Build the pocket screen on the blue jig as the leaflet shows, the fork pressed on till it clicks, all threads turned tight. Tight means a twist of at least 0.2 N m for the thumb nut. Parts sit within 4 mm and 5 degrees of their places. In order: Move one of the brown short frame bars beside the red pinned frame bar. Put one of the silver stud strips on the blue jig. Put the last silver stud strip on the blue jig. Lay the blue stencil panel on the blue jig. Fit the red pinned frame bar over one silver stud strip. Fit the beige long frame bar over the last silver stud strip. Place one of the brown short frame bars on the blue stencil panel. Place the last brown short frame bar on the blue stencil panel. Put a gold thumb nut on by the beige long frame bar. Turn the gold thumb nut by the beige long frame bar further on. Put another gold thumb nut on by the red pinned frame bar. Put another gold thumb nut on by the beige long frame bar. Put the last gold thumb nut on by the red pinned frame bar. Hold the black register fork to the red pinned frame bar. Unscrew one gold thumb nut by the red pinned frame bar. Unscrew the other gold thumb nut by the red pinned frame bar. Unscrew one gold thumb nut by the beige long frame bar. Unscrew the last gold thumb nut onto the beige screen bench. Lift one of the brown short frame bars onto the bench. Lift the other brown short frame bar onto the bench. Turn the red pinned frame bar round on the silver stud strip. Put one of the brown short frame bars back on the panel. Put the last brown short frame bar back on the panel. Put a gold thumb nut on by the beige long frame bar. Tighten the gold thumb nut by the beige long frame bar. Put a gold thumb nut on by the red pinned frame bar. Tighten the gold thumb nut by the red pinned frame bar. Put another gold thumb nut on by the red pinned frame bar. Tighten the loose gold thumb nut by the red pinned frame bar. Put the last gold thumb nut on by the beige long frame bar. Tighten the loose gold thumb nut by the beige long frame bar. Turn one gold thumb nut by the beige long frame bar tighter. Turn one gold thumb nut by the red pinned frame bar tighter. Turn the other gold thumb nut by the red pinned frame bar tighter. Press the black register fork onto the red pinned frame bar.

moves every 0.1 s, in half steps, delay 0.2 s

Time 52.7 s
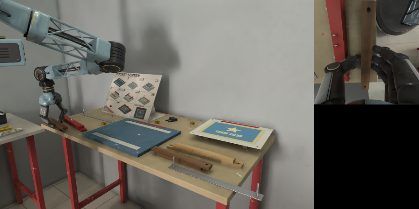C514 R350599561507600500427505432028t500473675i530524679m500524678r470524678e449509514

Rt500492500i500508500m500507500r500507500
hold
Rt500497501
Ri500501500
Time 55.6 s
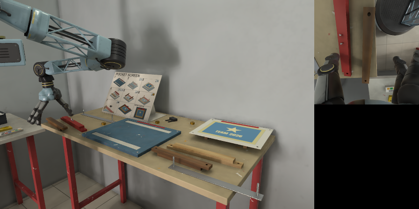C514 R350592562507600500427505432152t500408676i530625657m500590678r470625657e450506515

R526460517506498503500t500510500m500490500
R541462527514496504500t500509500m500489500e534476466
R555468533520496502500t500507499m500489499e544478451
R566480540528494501500t500506499m500490499e550484435
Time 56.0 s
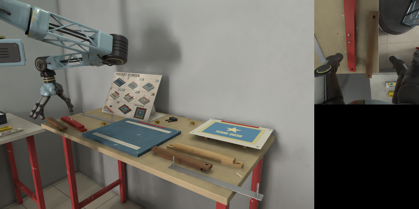C514 R353585564506600503428506431134t500420677i530625657m500577679r470625657e452501514

R573492545534494502500t500506499m500490499
R577500547538492498500t500507500m500490500
R577502547535492496500t500508500m500489500
R577502549521492494500t500509500m500488501
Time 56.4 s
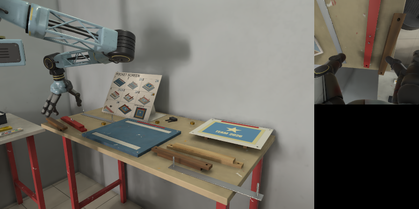C514 R367582573505597523430519431113t500428676i530625657m500564678r470625657e462497502

R577502551504492496500t500509500m500488500
R576500553488492497500t500509500m500488497e510456503
R576502553476494499500t500509500m500488491e499456522
R572504555468494502500t500509500m500488486e489458539
